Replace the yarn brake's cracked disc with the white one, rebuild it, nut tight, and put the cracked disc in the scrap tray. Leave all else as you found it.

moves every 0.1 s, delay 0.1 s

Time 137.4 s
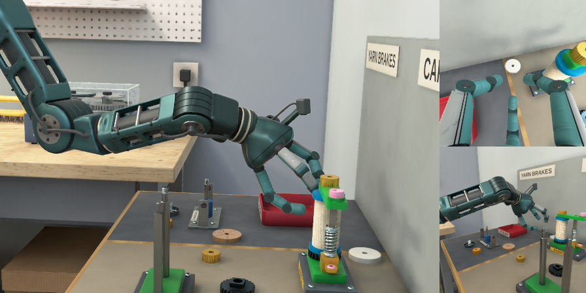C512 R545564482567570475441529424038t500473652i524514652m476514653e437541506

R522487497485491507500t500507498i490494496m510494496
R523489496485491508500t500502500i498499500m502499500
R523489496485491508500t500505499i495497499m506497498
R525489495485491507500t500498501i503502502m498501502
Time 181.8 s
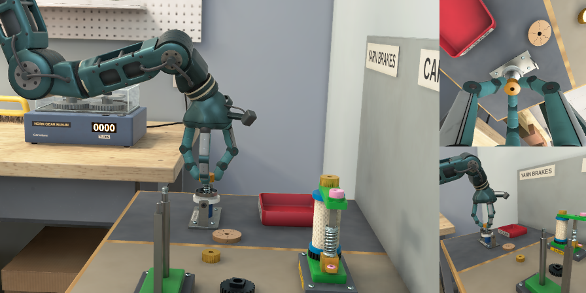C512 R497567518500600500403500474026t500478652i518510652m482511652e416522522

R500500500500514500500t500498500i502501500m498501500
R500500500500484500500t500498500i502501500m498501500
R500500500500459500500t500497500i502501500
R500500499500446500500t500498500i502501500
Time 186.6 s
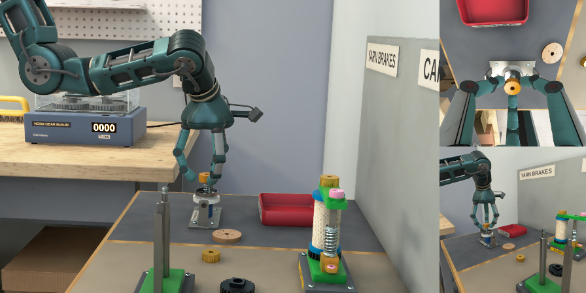C512 R497567518500600499464499407034t500474653i521512652m478513653e427518517

R501500500501445500500
R500499500501464500500t500501500i495497500m505497500
R500499500500485500500i494497499m501499499
R499500500500497500500t500506498i494496497m506496497
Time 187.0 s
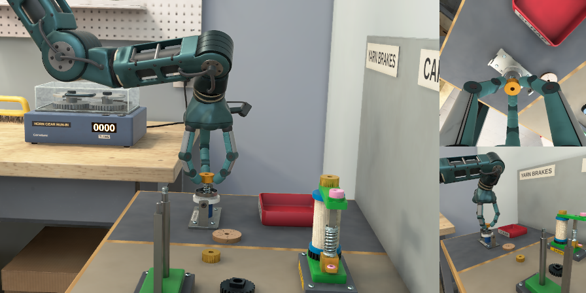C512 R498567518500600500517500401027t500477653i518511654m482511653e436512515

Rt500512496i489494494m512493494
Rt500512495i488493493m513492493
R500500500500503501500t500513494i485491491m515491492
R500500500500521500500t500510496i488493494m512493494
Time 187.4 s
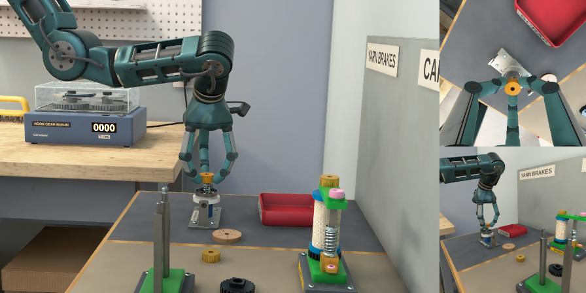C512 R497568518500600500516500401024t500479653i518510653m483510652e436512515

R500499500499542500500t500510496
R500499500499554500500i488493494m513492494
R500500500500557500500
R500500500500557499500t500512495i486492493m514491493
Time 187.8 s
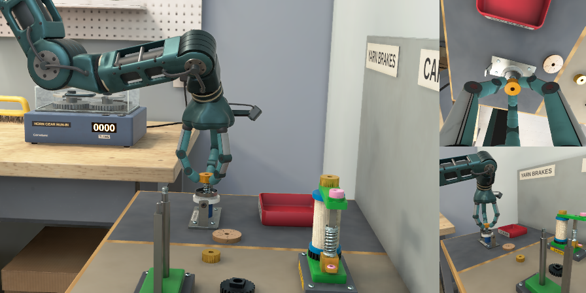C512 R497568518499600500451499413024t500479653i518510653m483510653e425518517

R500500500500557499500t500510496i488493494m512493494
R499500499500557500500t500504499i495497498m505497498
R500500500500555500500t500499500i501500500m499500500
R500499500499537499500t500499500i501501500m499501500
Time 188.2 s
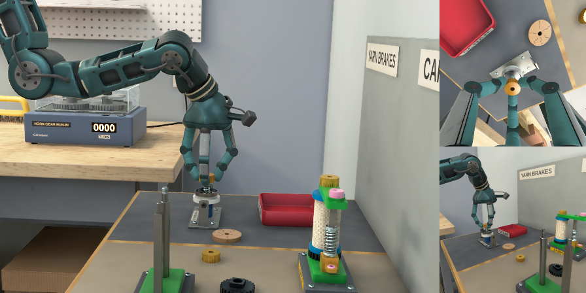C512 R497568518499600500403499475026t500478653i518510653m482511653e416522522

R500500500499514499500t500498500i502501500m498501500
R500500499500484500500t500498500i502501500
R499501500500459501500t500496500i503502500m497502500
R500500500500445500500m497502500
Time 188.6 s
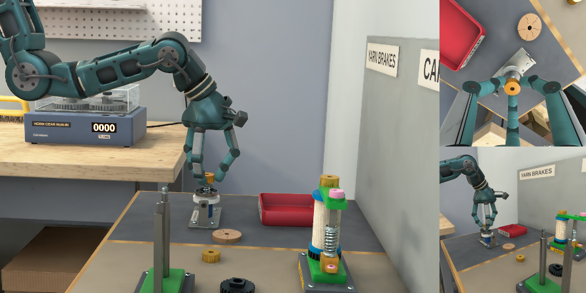C512 R497568518500600499407500462031t500475653i521512653m480512653e417522521

R501500500500442500500
R501500500501442500500
R501500500501442500500t500504499i497498499m503498499
R501499499500443500500t500507499i495497499m505497499
